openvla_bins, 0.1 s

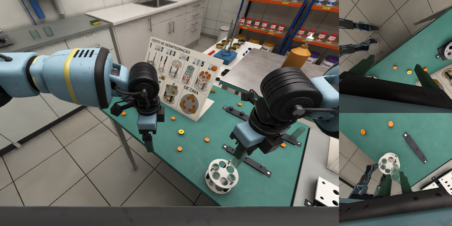R 204 109 406, 0 69 73, 94 -25 23, 23. L -59 68 498, 1 68 73, 1 -73 68, 110. Base. Head 0 47. Camera 560, 0 -68 -73

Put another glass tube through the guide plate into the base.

127 132 132 128 128 128 0 128 128 128 128 128 128 255 128 128 128 128 128
